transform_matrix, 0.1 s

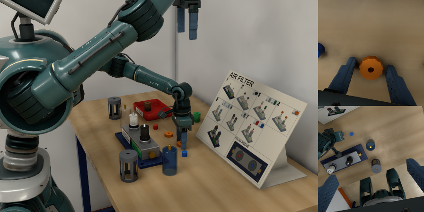R 479 -27 477, 0 0 -100, 0 -100 0, 110. L 522 167 13, 0 0 -100, 1 100 0, 49. Base. Camera 156 -1096 674, 20 91 -36, 98 -22 -1
right matrix: 1.000 0.000 0.000 0.479 0.000 -1.000 0.000 -0.027 0.000 0.000 -1.000 0.477; gripper: 0.110
left matrix: -1.000 0.015 -0.002 0.522 0.015 1.000 -0.003 0.167 0.002 -0.003 -1.000 0.013; gripper: 0.049
base: 0.000 0.000 0.000

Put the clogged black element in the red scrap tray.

left matrix: -0.997 0.076 -0.002 0.522 0.076 0.997 -0.003 0.167 0.002 -0.003 -1.000 0.021
